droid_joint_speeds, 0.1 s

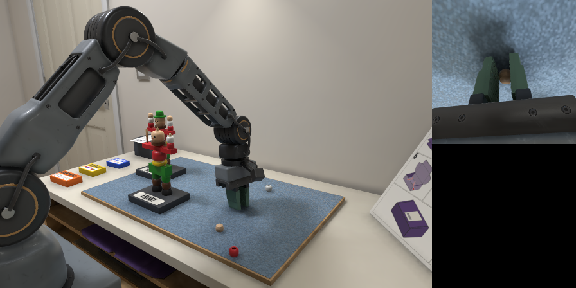R joints 10 36 97 -9 48 -80, 529 -108 28, -3 -12 -99, -97 24 0, 17. Torso joints 424. Base. Camera -64 -521 382, 75 61 -26, 63 -78 -2

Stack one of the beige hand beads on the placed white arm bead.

[-0.01, -0.09, 0.02, 0.01, 0.07, -0.01, 0.86, 0.001, 0.000, 0.000, 0.00]
